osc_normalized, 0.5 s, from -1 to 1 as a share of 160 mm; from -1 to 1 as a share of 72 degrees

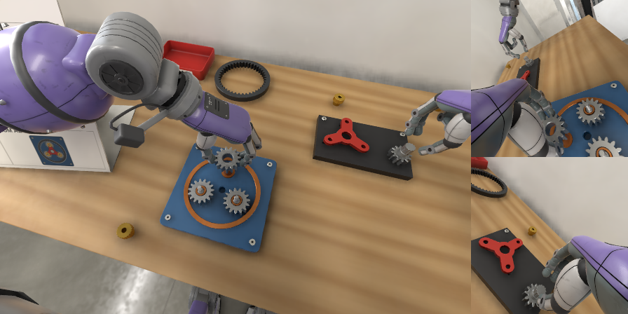R 476 -255 89, 0 0 -100, 97 26 0, 28, tips 15 26 124, 24 68 125, 6 68 125, -10 40 66. L 351 83 75, -2 0 -100, -30 95 1, 42, tips 15 -18 124, 24 -75 125, 6 -75 125, -10 -43 56. Base. Head 15 60. Camera 162 18 420, 49 13 -86, 26 -96 0

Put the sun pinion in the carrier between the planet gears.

[0.003, -0.008, -0.148, 0.000, 0.000, -0.003, 0.61, -0.001, 0.025, 0.000, 0.000, -0.035, 0.000, 0.000, -0.028, -0.001, 0.000, 0.000, 0.000, 0.003, 0.000, -0.135, 0.002, 0.002, 0.000, 0.44, -0.001, 0.004, 0.005, 0.000, 0.000, 0.000, 0.000, 0.000, 0.000, 0.000, 0.000, 0.000, 0.000, 0.000, 0.000, 0.000, 0.000]
